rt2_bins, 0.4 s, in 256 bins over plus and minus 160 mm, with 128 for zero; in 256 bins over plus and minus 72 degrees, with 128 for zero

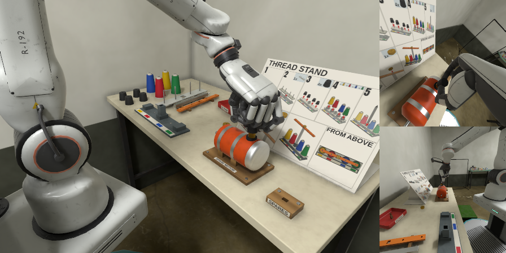R 437 -277 134, 2 0 -100, -14 -99 0, 10, tips 25 44 154, 25 87 156, 9 64 89, -15 61 79, -31 60 72. Base. Camera -114 -430 431, 75 48 -46, 54 -84 -1

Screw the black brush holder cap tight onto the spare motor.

0 128 129 128 128 128 49 255 128 128 128 128 128 128 128 128 128 128 128 128 128 128 128 128 128 128
